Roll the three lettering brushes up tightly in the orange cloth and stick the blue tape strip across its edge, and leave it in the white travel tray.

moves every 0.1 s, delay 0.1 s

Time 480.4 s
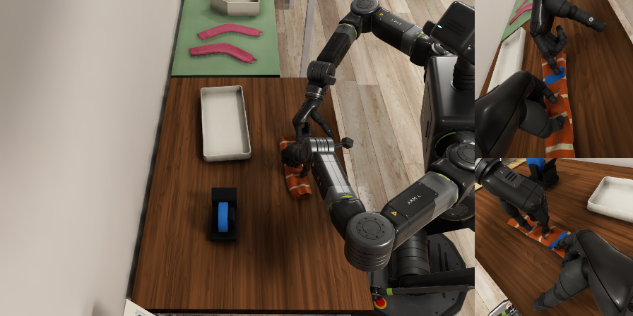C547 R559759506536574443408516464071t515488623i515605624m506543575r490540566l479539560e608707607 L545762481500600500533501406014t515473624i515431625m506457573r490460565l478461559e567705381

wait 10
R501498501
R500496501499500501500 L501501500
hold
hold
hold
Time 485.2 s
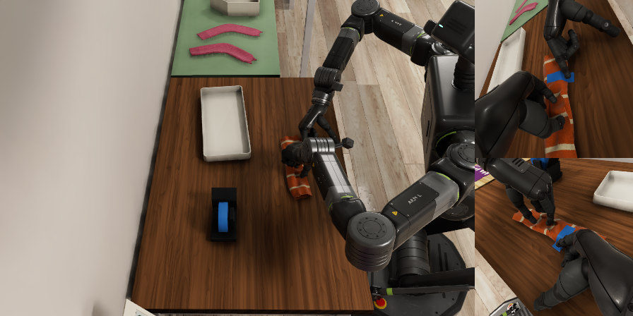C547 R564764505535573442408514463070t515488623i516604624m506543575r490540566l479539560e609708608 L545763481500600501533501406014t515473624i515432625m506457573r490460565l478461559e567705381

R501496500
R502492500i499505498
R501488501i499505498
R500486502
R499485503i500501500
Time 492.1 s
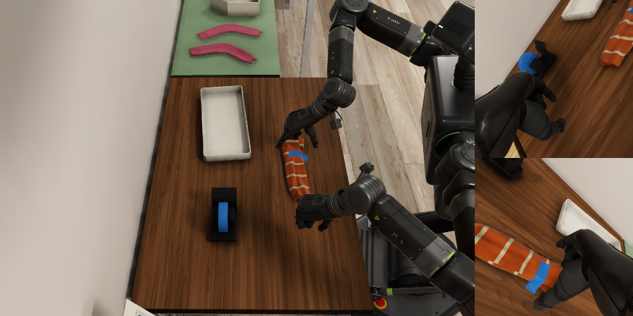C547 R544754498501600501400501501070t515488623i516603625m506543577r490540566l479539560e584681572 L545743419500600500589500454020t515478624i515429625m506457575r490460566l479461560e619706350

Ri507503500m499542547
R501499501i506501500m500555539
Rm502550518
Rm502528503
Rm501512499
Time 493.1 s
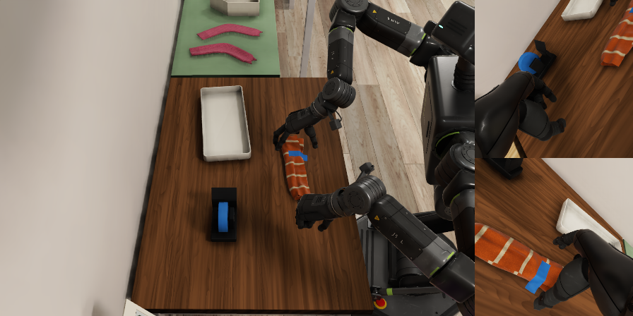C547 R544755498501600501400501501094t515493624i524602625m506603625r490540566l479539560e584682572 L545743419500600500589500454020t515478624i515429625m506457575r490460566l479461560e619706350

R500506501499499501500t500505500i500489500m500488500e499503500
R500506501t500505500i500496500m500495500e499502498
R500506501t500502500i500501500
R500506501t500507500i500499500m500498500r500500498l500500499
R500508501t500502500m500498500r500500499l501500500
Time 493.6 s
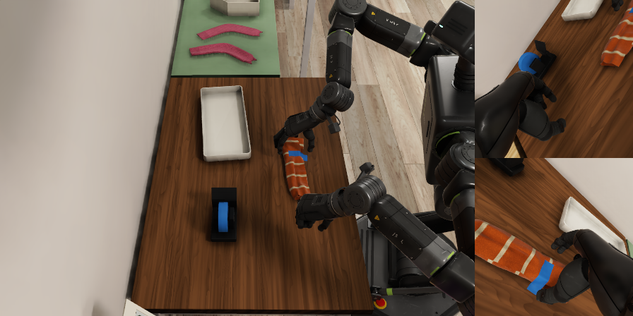C547 R543759498500600500400500500077t515501624i524594626m506593625r490540566l479539560e583684572 L545743419500600500589500454020t515478624i515429625m506457575r490460566l479461560e619706350

R500508501t500504500i500499500
R501509501t500499500i500499500r500500501
R501510500
R501510500t500503500i500498500m500497500
R501506501t500509500i500493500m500492500
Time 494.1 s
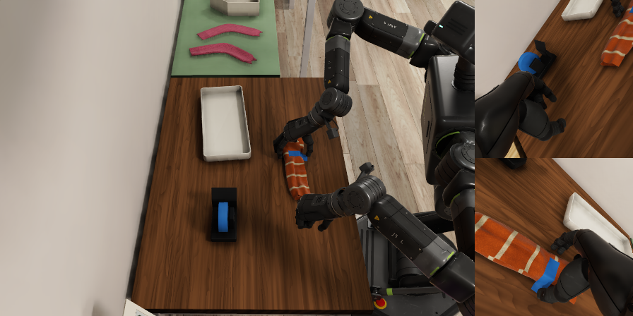C547 R543765498500600500400500500073t515503624i524591626m506591625r490540566l479539560e582688572 L545743419500600500589500454020t515478624i515429625m506457575r490460566l479461560e619706350

R502502501t500512500i500489500m500488500
R503499501t500511500i500489500m500488500
Rt500511500i500489500m500488500
R502499500t500509500i500488500m500488500
R502499500t500510500i500489500m500493500
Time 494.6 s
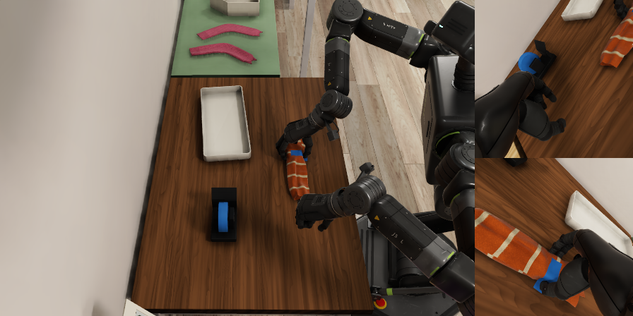C547 R544765498500600500400500500046t515515625i524576626m506576626r490540566l479539560e582688572 L545743419500600500589500454020t515478624i515429625m506457575r490460566l479461560e619706350

R502499500t500498500i500494500m500494500
R502499500t501502499i500497499m500497499
R503499500t501507498i499494498m500494498r500500499l500500499
Rt501511499i499494499m500494498r500500497l500500497
hold
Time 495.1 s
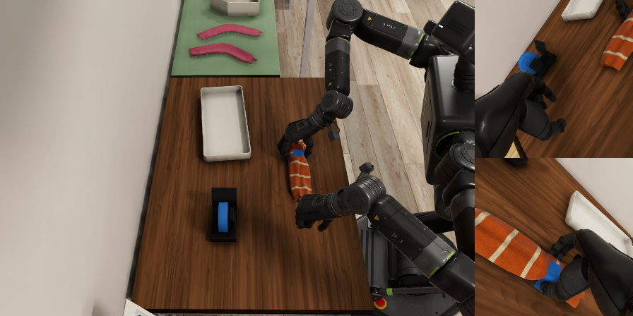C547 R544765498500600500400500500043t515515624i524573625m507573626r490540565l479539559e582688572 L545743419500600500589500454020t515478624i515429625m506457575r490460566l479461560e619706350

Rr500500497
Rr500500497l501500497
hold
Rr500500497
Rr500501497l500501498
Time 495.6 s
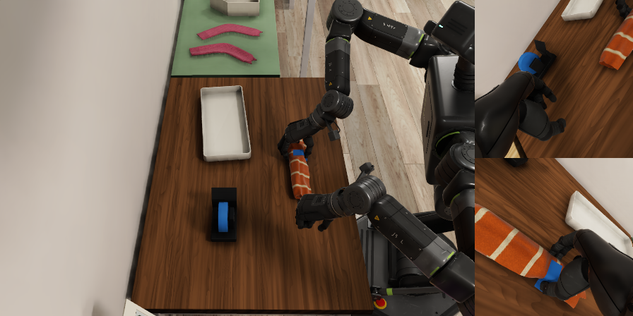C547 R544765498500600500400500500043t515515625i524573626m507573626r490540561l479539555e582688572 L545743419500600500589500454020t515478624i515429625m506457575r490460566l479461560e619706350

hold
Rm499494499
Rr499501499l500501499
hold
Rr499501499
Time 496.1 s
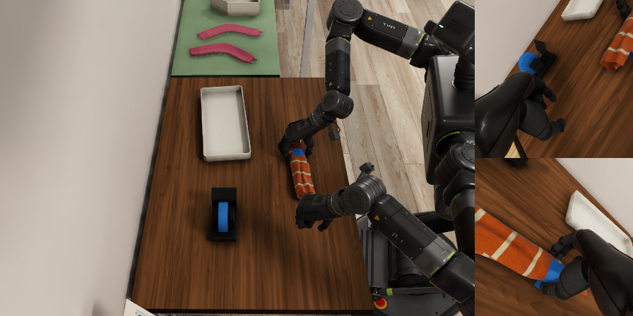C547 R544765498500600500400500500042t514514625i524570626m506571626r490541558l479541553e582688572 L545743419500600500589500454020t515478624i515429625m506457575r490460566l479461560e619706350

Rr500501499
Ri500497499
Rt501511499
Ri500496499m500497499
R501497501t501509499
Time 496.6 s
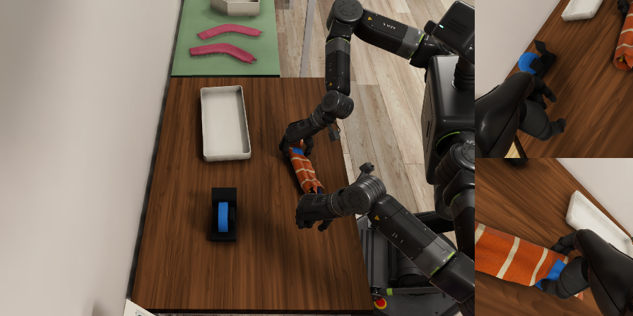C547 R544765498500600500400500500033t515518625i523567625m506566624r490542557l479541552e582688572 L545743419500600500589500454020t515478624i515429625m506457575r490460566l479461560e619706350

R502495500
R504495500t501509499i500497500m500499500
R506496500m500498500
R507498500t501508499i500496500
R507499500m500498500e500496498
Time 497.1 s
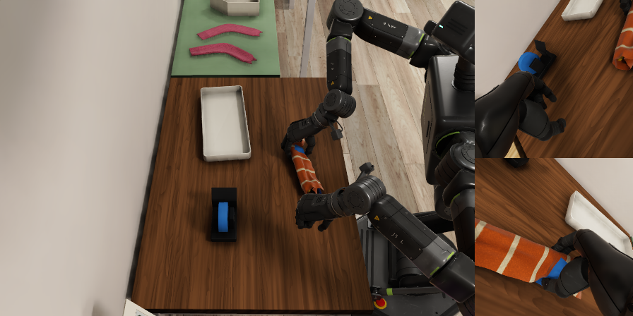C547 R546764498500600500400500500026t515523624i524566625m506563624r490542557l479541552e582687572 L545743419500600500589500454020t515478624i515429625m506457575r490460566l479461560e619706350

R507500500
R507500500t500503500r500500501l500500501
R507500500t500503499r500500502
R507500500l500499502
R504500500t501501500i500504500m501505501r500499505l500499504
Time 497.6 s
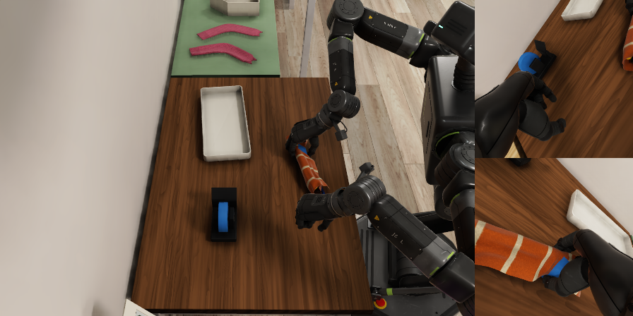C547 R549765498500600500400500500022t514526624i524564625m506562624r490542559l478541553e582687572 L545743419500600500589500454020t515478624i515429625m506457575r490460566l479461560e619706350

Rr500499506
Rt501500501i500504500
Ri500502501r500500503l500500502
Rr500500502
Rt500499500i499502500m500502500
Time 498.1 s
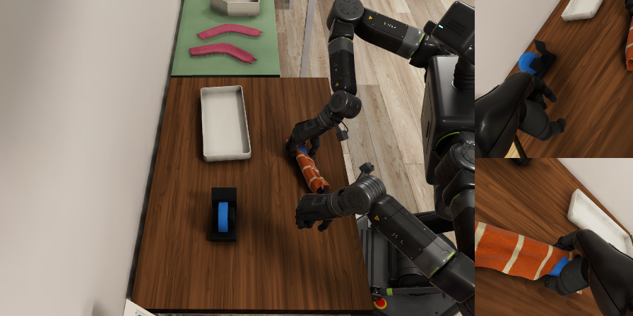C547 R550765498500600500400500500027t515526625i524570626m507567625r490541565l478540558e582687571 L545743419500600500589500454020t515478624i515429625m506457575r490460566l479461560e619706350

Rt500493499i499507499m500508500l501500501
Rt500487500i499514499m500513500
Rt500483500i500517500m500516501
Rt500487500i500511500m500512500l500499501
Ri501504500
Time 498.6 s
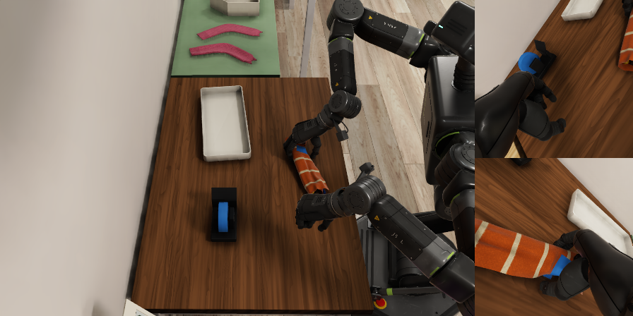C547 R550765498500600500400500500060t515510625i523586625m507584626r490541566l479540559e582687571 L545743419500600500589500454020t515478624i515429625m506457575r490460566l479461560e619706350

hold
hold
hold
hold
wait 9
R501493501
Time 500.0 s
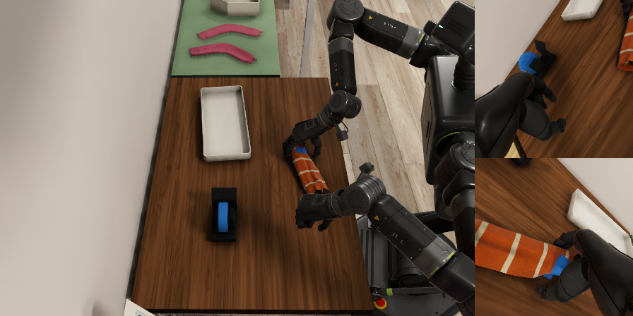C547 R550765498500600500400500500063t515508624i524587625m507586625r490541566l478539560e582687572 L545743419500600500589500454020t515478624i515429625m506457575r490460566l479461560e619706350

R501487501
R501483501
R502482501
R501480504
R500477507
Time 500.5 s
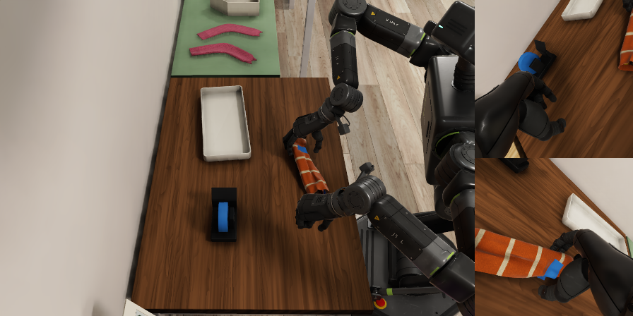C547 R550757498500600500400500500064t515508624i524586625m507586625r490541566l478539560e584682573 L545743419500600500589500454020t515478624i515429625m506457575r490460566l479461560e619706350

R500474510e510483511
R500474511e512483510
R500482508
R500492504
hold
